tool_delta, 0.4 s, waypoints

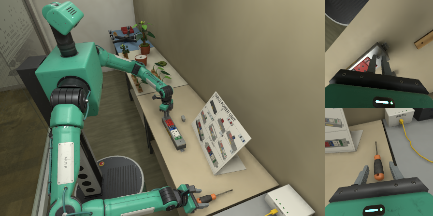R 151 883 425, 79 56 27, 32 -1 -95, 60. L -6 879 1021, -1 100 0, 52 1 85, 16. Base. Camera 942, -3 62 78, 100 4 0

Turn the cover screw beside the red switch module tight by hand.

R500500500 L500499501500499393500
